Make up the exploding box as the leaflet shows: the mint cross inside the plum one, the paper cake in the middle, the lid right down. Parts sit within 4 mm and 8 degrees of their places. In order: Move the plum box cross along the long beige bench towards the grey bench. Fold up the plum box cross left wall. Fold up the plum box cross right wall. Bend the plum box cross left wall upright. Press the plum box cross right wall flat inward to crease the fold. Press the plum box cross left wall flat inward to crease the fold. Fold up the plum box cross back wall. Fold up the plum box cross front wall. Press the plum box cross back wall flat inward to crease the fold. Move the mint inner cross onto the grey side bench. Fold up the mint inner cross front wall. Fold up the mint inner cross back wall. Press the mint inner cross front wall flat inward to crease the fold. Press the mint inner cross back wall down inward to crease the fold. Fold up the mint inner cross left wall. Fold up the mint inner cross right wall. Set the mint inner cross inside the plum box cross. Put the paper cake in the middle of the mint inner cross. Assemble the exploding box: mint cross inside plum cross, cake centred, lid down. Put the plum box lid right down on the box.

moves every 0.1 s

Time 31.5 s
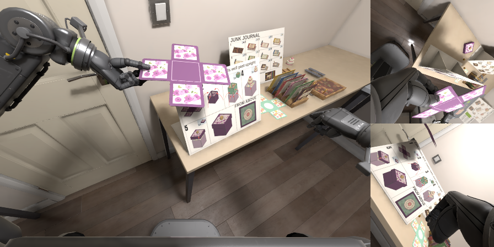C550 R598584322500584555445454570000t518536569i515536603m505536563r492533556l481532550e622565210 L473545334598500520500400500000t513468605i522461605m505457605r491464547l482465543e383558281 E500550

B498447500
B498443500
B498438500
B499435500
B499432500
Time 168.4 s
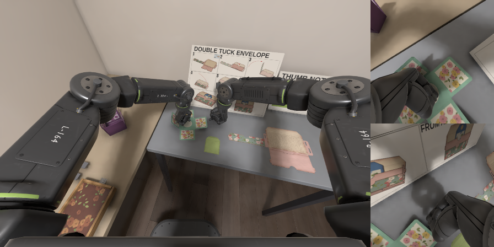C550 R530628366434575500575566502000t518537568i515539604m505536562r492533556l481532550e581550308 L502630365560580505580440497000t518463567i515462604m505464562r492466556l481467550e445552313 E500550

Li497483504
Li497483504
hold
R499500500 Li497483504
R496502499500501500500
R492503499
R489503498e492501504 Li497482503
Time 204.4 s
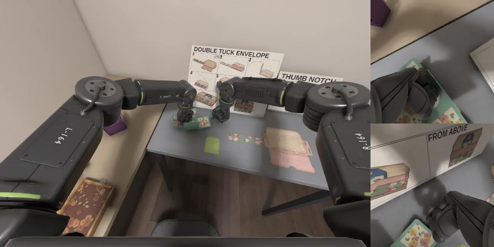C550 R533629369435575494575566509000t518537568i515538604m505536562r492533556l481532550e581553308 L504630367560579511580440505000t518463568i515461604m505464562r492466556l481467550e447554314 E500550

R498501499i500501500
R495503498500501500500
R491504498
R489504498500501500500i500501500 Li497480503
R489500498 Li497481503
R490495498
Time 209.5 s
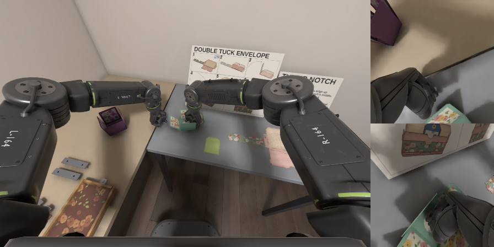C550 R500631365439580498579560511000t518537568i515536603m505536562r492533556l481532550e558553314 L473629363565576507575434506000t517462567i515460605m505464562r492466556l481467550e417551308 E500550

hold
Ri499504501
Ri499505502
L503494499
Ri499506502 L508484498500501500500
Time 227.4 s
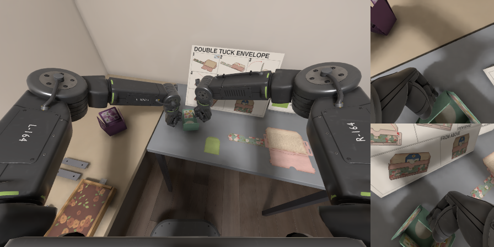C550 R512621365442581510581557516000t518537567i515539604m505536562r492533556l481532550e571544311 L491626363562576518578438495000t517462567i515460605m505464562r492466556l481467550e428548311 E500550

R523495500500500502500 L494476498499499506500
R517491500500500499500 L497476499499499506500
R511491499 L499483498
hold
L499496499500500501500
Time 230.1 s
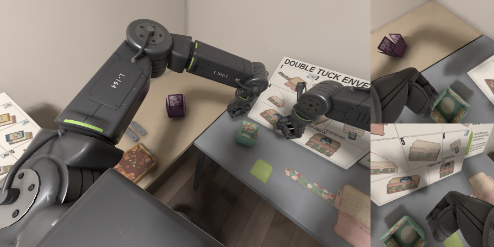C550 R585602332457585532586548487000t518537567i515539604m505536562r492533556l481532550e608532252 L557602349552584484560450438000t517462567i515460605m505464562r492466556l481467550e477532334 E530550

R519491467502459472500 L517495489521548509500
R520495463502458471500 L517498487522549509500e514491492
R521497460502457471500 L518498486522549509500e513491492
R521498457503457471500e522506449 L517498486521550509500e509498496
R521498457503457471500e526520441 L517498486521549509500e507503498
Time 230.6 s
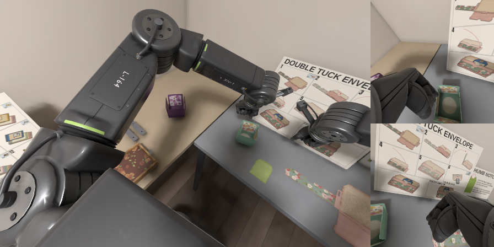C550 R594600317479596517591513540000t518537567i515539604m505536562r492533556l481532550e614527237 L564600344529594482511478403000t517462567i515460605m505464562r492466556l481467550e481528331 E530550

R521497457503457471500e526532433 L515500487520547508500
R521496456503458471500e522537425 L513501489519543507500e502506501
R524494452504460472500e515542413 L510506491514532505500e499514504
R527490447505462473500e504544401 L507511493509520503500
R531485440507466475500e489546387 L503511496504510501500
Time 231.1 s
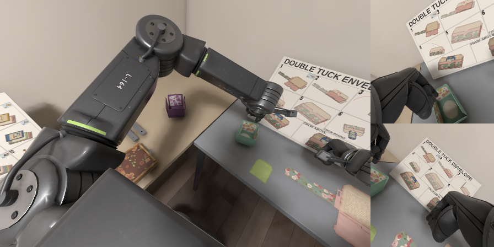C550 R604599300507598518554481582000t518537567i515539604m505536562r492533556l481532550e622541207 L568602341513599493461499408000t517462567i515460605m505464562r492466556l481467550e482531331 E530550

R536480434508469477500 L501507498
R537477430509472479500
R537475430509473481500
R536475433510474482500
R535475439509477483500e444516435
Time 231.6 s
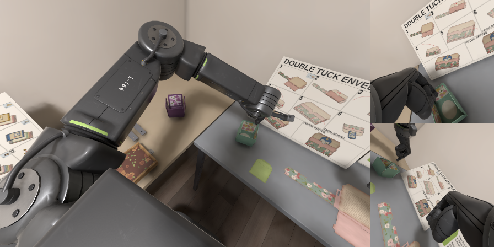C550 R619591275522591535510462592000t518537567i515539604m505536562r492533556l481532550e607559164 L569604341513599494457500410000t517462567i515460605m505464562r492466556l481467550e482533332 E530550

R530478450509482485500
R523482462507487488500
R514488477
R507493488502495496500
hold
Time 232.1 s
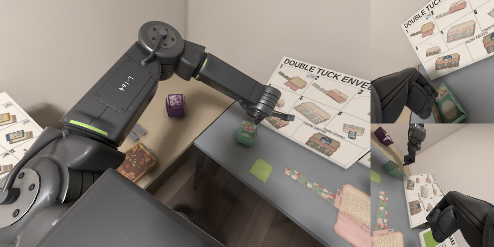C550 R628584262528584547488455588000t518537567i515539604m505536562r492533556l481532550e594561151 L569604341513599494457500410000t517462567i515460605m505464562r492466556l481467550e482533332 E530550

hold
hold
hold
hold
Lt500501508i498488503m500499504r500500501
Lt498510526i498464503m499491519r499499513l501501506
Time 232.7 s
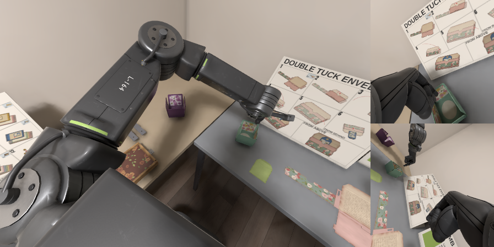C550 R628584261527584547487455588000t518537567i515539604m505536562r492533556l481532550e594561151 L569604341513599494457500410000t517463571i514455606m505463564r492466556l481467550e482533332 E530550

Lt497532535i501443493m498462534r498479536l499493526
Lt497557522i504442483m498434526r497447540l495463538
Lt496558502i505462484m499434510r499425519l493432518
Lt498540489i503483489m501457495l493436498
Lt498520487i501493493m501483493r501468489l498461484
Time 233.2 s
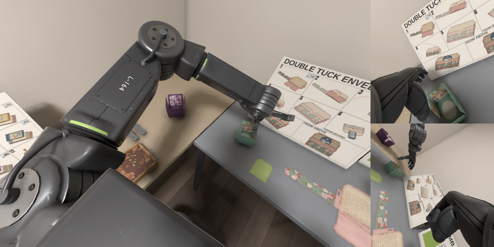C550 R628584261527584547487455588000t518537567i515539604m505536562r492533556l481532550e594561151 L569604341513599494457500410081t512526594i517392593m503392593r490395592l474404579e482533332 E530550

Lt500508493r500490494
Lt500504496i500498498l501495495
L499501499t501498502i500504504m500502503r500503503l501501501
L499510500t500496504i500505504m500505504r500505504l501503503
L500520501t500496504i500506505r500505504
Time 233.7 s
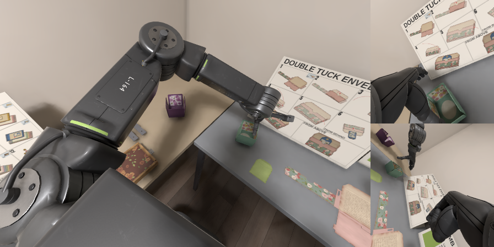C550 R628584261527584547487455588000t518537567i515539604m505536562r492533556l481532550e594561151 L569605341513599494457500410081t513528592i517394593m504393594r490393591l476399575e483534332 E530550

L500527501t500496503i500505504m500505504r500505504l501502503
L500529501m500504504
L499528500e505523502
L499525499t500497502m500502501e502526503
L498517499t500499501i500502501e500522503
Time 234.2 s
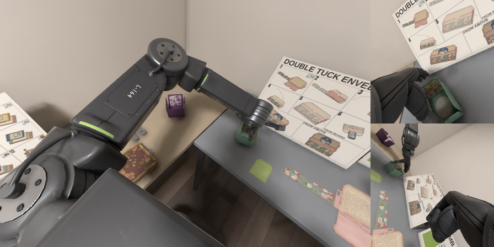C550 R628584261527584547487455588000t518537567i515539604m505536562r492533556l481532550e594561151 L569616341513599494457500410081t513524595i517398597m504398598r490397595l476402578e484541333 E530550

L498509500i501500500
Lt500499500
Li500499499
hold
hold
L499499499t500499502i500504503m500502502r500504502l500503502
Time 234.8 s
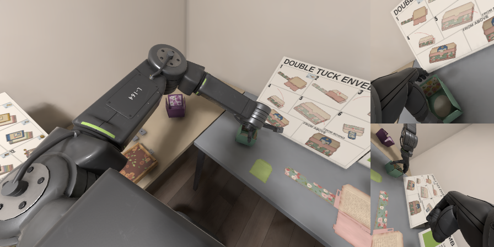C550 R628584261527584547487455588000t518537567i515539604m505536562r492533556l481532550e594561151 L569618341513599494457500410081t512522596i518398596m504398597r490397595l476402578e484545334 E530550

L498499498t500492505i500510506m500508505r500509506l500508506
Lt500488507i500513508m500512507r500513507l500511508
Li500513507m500512506r500512505l500510507
Li500513504m500512504r500513503l500510505
Lt500494502i500512502m500511501r500510501l500511505
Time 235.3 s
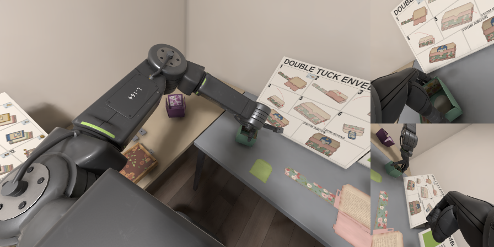C550 R628584261527584547487455588000t518537567i515539604m505536562r492533556l481532550e594561151 L569618341513599494457500410081t512511603i517417606m504413605r490415602l477418589e484545334 E530550

Lt500490502i500511500m500511500r500512500
Lt500490501i500498499m500512500r500511500
Lt500501499m500499500r500503500l500498499
Lt500499501i500499501m500498501l500498499
Lt499496502m500497500
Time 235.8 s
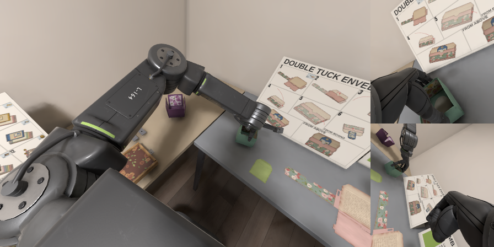C550 R628584261527584547487455588000t518537567i515539604m505536562r492533556l481532550e594561151 L569618341513599494457500410077t513508604i517418606m504419606r490422602l477423591e484544334 E530550

Lt500491503i500506501m500505500r500501500l500501500
Li500506499
Li500505499r500501500
Lt499491502m500503500r500501500
Li500502500m500502500
L499500499t498491502
Lr500501500
hold
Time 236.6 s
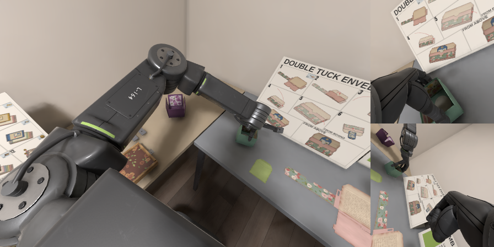C550 R628584261527584547487455588000t518537567i515539604m505536562r492533556l481532550e594561151 L569618341513599494457500410073t513507604i517421605m504422605r490422602l477424591e484544334 E530550

hold
L499494499
L499488499
L499480500
L499474500
L498465500
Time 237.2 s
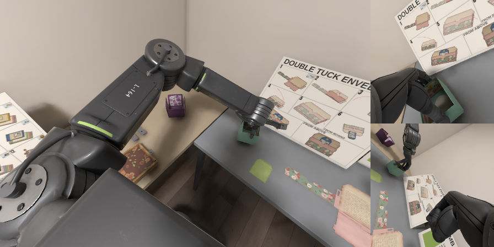C550 R628584261527584547487455588000t518537567i515539604m505536562r492533556l481532550e594561151 L569612341513599494457500410073t513507604i517421605m504422605r490422602l477424591e483542334 E530550

L496457501500499500500
L483452508500497500500
L466453517500494500500
L446464527500491500500
R498499500 L433478534500488500500t497492502i500504501
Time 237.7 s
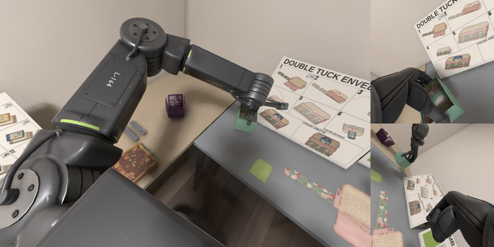C550 R628584261527584547487455588000t518537567i515539604m505536562r492533556l481532550e594561151 L559596346513599495463501407073t513507604i517421605m504422605r490422602l477424591e473532335 E530550

L426490538500487500500
L423496540500486501500e436495504
L422499540500486501500
L421500541499485501500
L421500540499485500500
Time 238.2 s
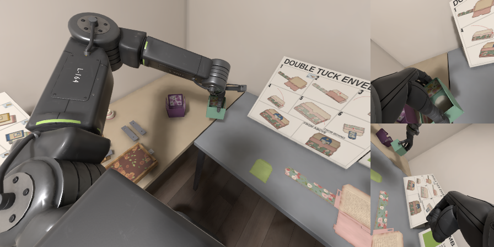C550 R628584261527584547487455588000t518537567i515539604m505536562r492533556l481532550e594561151 L530594362514599498481500402073t512507604i517422606m504422605r490422602l477424591e448530337 E530550

L421500541500485500500t500491502i500503500
L421501540500486500500
L422501540500486501500e444509484
L426500538500487501500e451509483
L433500534500488501500e460508484
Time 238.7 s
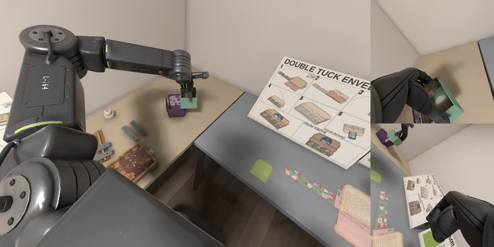C550 R629584261527584547487455588000t518537567i515539604m505536562r492533556l481532550e594561151 L501594377514599500500500400072t513507604i517422605m504422605r490422602l477424591e425534331 E530550

L445500527500490501500
L459500520500492500500
L474500512
hold
L495499502
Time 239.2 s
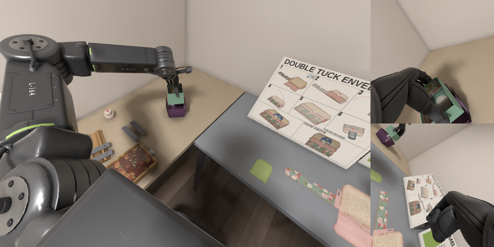C550 R629584261527584547487455588000t518537567i515539604m505536562r492533556l481532550e595561151 L488594384514599501508500400072t513507604i517422605m504422605r490422602l477424591e416537327 E530550

hold
hold
hold
L500507502499502503500
L501515504498504505500
L501522504
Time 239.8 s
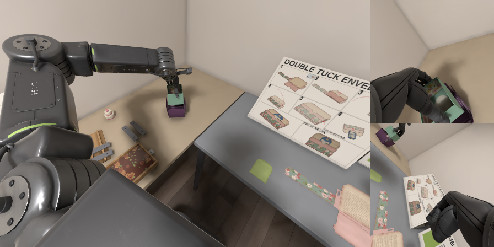C550 R629584261527584547487455588000t518537567i515539604m505536562r492533556l481532550e594561151 L488597385511599499506499400072t513507604i517422605m504422605r490422602l477424591e417537328 E530550

L501525502499503503500
L500525500
L499526499
L499527499e503516504
L499529499e503516504
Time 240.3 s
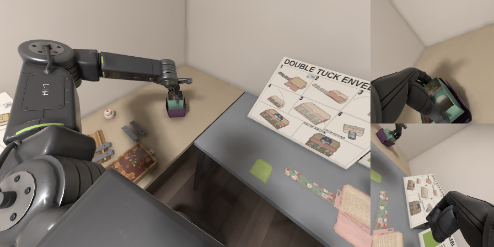C550 R629584261527584547487455588000t518537567i515539604m505536562r492533556l481532550e594561151 L488607385509600498504498400072t513507604i517422605m504422605r490422602l477424591e419540330 E530550

L499529499
L499527499
L500523500
L499519499t498492502m500503500l501499500
L500512499
